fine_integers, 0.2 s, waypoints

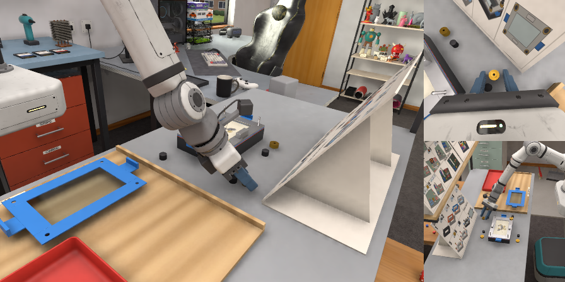R 702 234 17, 42 49 -77, 76 -65 0, 38. Base. Camera 881 -238 369, -44 77 -47, 85 52 6
70184,23407,1727,-24647,-11295,-8927,3811,0,0,0

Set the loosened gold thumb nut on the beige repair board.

70207,23412,1704,-24616,-11309,-9045,1311,6,0,-1
